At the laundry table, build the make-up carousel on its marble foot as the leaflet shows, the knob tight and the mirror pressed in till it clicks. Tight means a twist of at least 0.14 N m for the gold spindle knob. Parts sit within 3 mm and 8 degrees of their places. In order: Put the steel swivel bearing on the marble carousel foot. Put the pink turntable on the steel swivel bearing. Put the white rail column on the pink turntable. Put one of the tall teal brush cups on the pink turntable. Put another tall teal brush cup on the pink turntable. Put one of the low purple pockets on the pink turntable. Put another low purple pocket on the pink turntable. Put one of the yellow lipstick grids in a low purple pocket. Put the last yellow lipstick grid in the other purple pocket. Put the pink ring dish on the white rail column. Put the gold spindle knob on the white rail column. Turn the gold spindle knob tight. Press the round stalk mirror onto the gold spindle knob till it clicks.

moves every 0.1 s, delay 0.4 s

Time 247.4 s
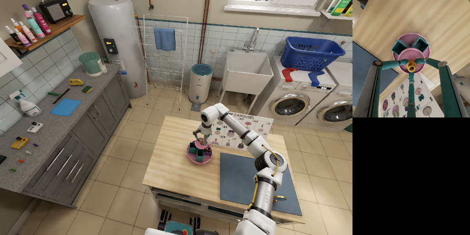C551 R545729378499600500509500600022t500484698i516509699m484510699e603661311

R500500498499574500500
R500500498500574500500
R500500498500574500500
R500500498500574499500
R499500498499574500500
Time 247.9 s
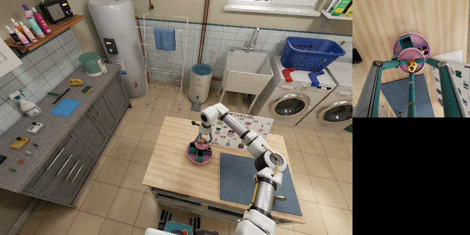C551 R545729378500600500589500546022t500484698i516508699m485510699e604661311

R499500497499574500500i476493492m521485491
R499500497500574500500
R499500497500574499500
R499500497500574499500
R498500498499574500500
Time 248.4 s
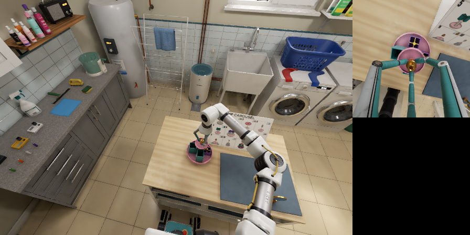C551 R545729378500600500586500448023t500483698i516508699m485510698e604662311

R498500498499574500500
R498500498499574500500
R498500498500574500500
R498500498500573500500
R498500498500573500500m522488491e500502500
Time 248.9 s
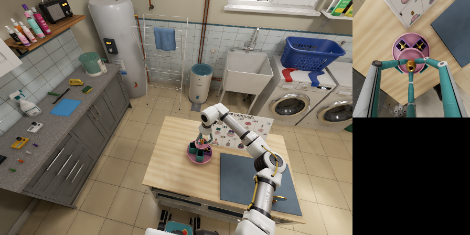C551 R545729378500600500501500400023t500482698i515508699m484508698e604663311

R498500498500574500500
R498500499500574500500
R498500499500574500500
R498500499499573500500
R498500499499570500500
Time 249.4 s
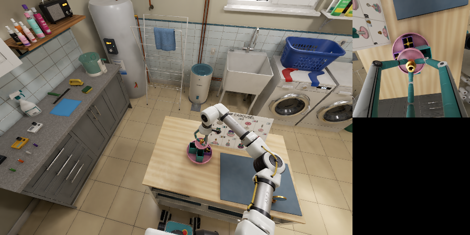C551 R545729378500600500416500446022t500483698i515509699m483508698e603664311

R498500499499551500500
R499499499500529500500
hold
Rt499515496i479491492m523488491
hold
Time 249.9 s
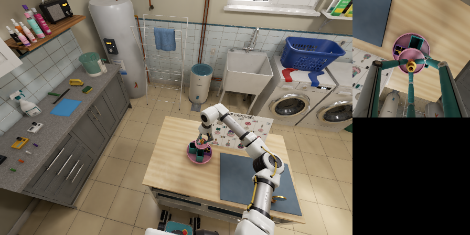C551 R545729378499600500410500543022t500483698i514509699m483509698e603665311

hold
R499500499500498499500t500507498i489495496m512494496
R499500499500493499500t500500499i499500500m500499500
R499500499500476500500t500499500i501500500m499500500
R499499500500456500500t500498500i501500500m499501500
R499499500500441500500t500498500i502501500m499501500
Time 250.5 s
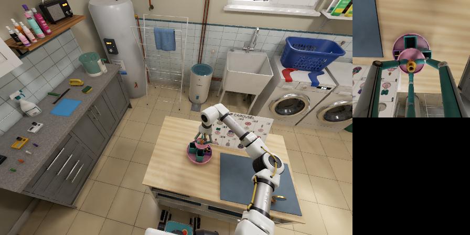C551 R545729378499600500423500564022t500483698i514510699m483509699e603666311

R498499500500433500500t500498500i502501500m499502500
R498499499500431500500t500497500i503501500m498502500
R498499498500431500500i503501500
R499499499500431500500t500497500i503501500
R499499499500431500500t500497500i502501500
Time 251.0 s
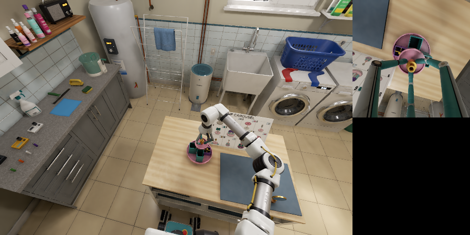C551 R545730378500600500405500531028t500481698i517511699m481510699e603665311

R499498499500431500500t500498501
R498498499500431500500t500499501i501500501
R498498499500430500500
R499499499500430500500i501500500
R499499499500430501500m499501501
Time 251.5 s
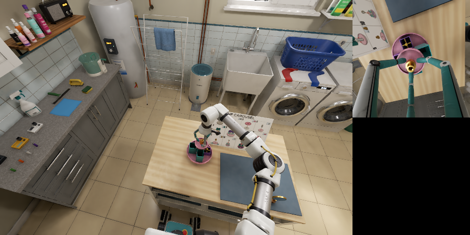C551 R545730378500600499420500440035t500476699i521513699m479512699e603664311

R499499499500431501500
R499499499500431501500
R499499499501431500500t500499500
R498499499501431500500
R498499499501431500500
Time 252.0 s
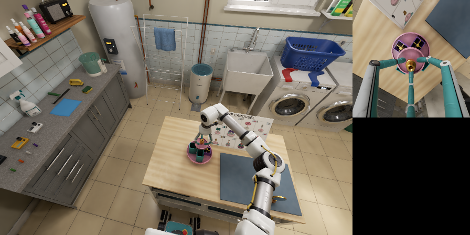C551 R545730378500600499513499401037t500475699i522513699m478513699e603663311

R499499499500431500500
R499499499500431500500
R499499499500430500500
R499499499500430500500
R499498499500430500500
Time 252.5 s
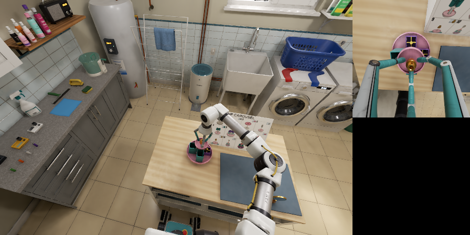C551 R545730378500600500584500445039t500474700i522513699m478513700e603662311

R499498499500431500500
R498498499500431500500
R498499499500434500500t500503500i498499500m503498500
R498499499500450500500t500505500i496498500m505497500
R499499499500470500500t500505500m505497500
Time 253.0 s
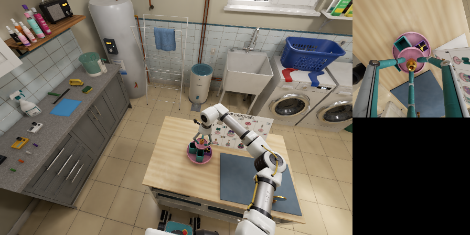C551 R545730378500600500588500547039t500474700i522513699m478513700e603662311

R499499499500487500500t500505500i496498500m505497500
Rt500505500i496497500m504498500
Rm501499499
R498499499500503500500t500504498i495497498m507496497
R498499499500521500500t500510496i487492495m515492494
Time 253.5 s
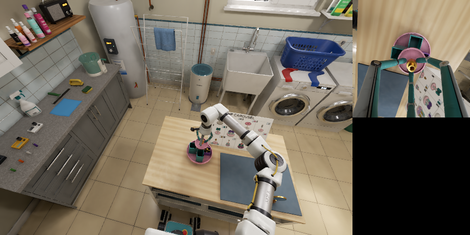C551 R545730378500600500538500593030t500479699i519511699m482510700e603661311

R499499499500543500500t500516494i479488491m523487491
R499498499500560500500t500516494i478488491m523487491
R498498499500567500500
R498498499500569500500i477489491
R499498499500570500500
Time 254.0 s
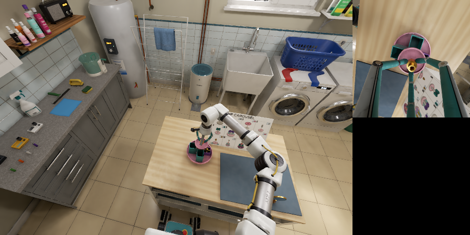C551 R545730378500600500539500592024t500483699i517510699m484509699e603661311

R499498499500570500500
R499498499500571499500e500498500
R499498499500571499500
R499498499500571499500
R500498499500570500500
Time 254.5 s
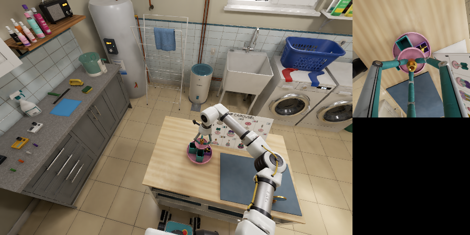C551 R545730378499600500596501529022t500483698i517509699m485508699e603662311

R500498499500570500500
R500498499500570500500
R500498498500570500500
R500498498500570500500
R500498498500571500500
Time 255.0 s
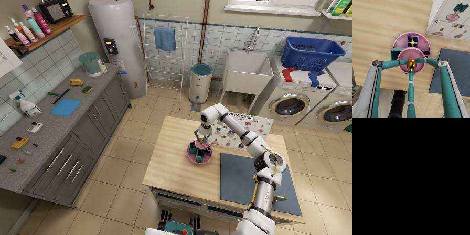C551 R545730378500600500578500437022t500483698i517509699m485508699e603662311

R500497498500571499500
R500497497499571499500
R499497497499570500500
R499497497500570500500
R499497497500570500500
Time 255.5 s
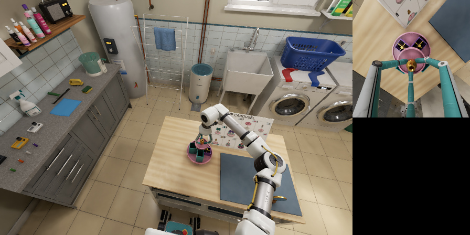C551 R545730378499600500482500402022t500483698i516509699m485507699e604663310

R499497497500570499500
R499497497499570500500m523490491
R498497497499570500500
R498497497500570500500
R498497497500567500500
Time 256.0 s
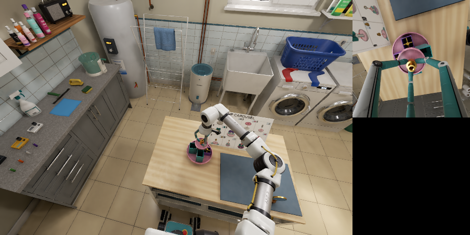C551 R545730378499600500413500451022t500483698i516509699m484507699e604664310

R497497497500549500500
hold
hold
hold
hold
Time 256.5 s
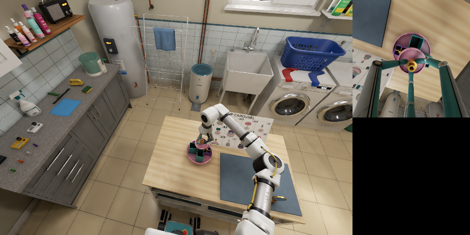C551 R545730378500600500414500551022t500483698i516510699m485508699e603666310

hold
R497497498500498500500t500508498i489494496m512495496
R497497498500493500500t500501500i500500501m500500501
R497498498500475500500t500499500i501500500m499500500
R497498498500455500500t500499500i501501500m499501500
R498499499500440500500t500498499i502501499m500501499
